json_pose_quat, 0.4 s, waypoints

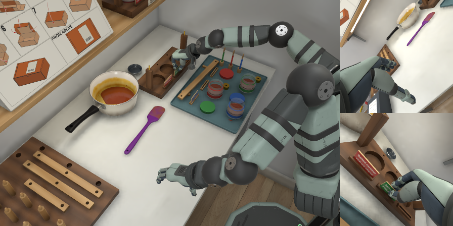R 717 -218 56, 8 -5 -100, 100 -2 8, 0, tips 12 31 104, 20 43 106, 5 43 106, -8 35 49. L 401 327 171, 1 1 -100, -100 1 -1, 81, tips 13 10 103, 18 -89 104, 3 -90 105, -11 -90 102. Base. Camera 222 718 971, 32 -57 -76, -85 -52 3
{"right": {"position": [0.717, -0.218, 0.056], "rotation": [0.045, 0.713, 0.700, 0.013], "gripper": 0.000, "thumb": [0.012, 0.031, 0.104], "index": [0.020, 0.043, 0.106], "middle": [0.005, 0.043, 0.106], "ring": [-0.008, 0.035, 0.049]}, "left": {"position": [0.401, 0.327, 0.171], "rotation": [0.004, -0.705, 0.709, -0.001], "gripper": 0.081, "thumb": [0.013, 0.010, 0.103], "index": [0.018, -0.089, 0.104], "middle": [0.003, -0.090, 0.105], "ring": [-0.011, -0.090, 0.102]}, "base": [0.000, 0.000, 0.000]}

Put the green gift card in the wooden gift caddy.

{"right": {"position": [0.716, -0.219, 0.055], "rotation": [0.035, 0.713, 0.699, 0.028], "thumb": [0.013, 0.038, 0.102], "index": [0.019, 0.039, 0.104], "middle": [0.005, 0.040, 0.104]}}
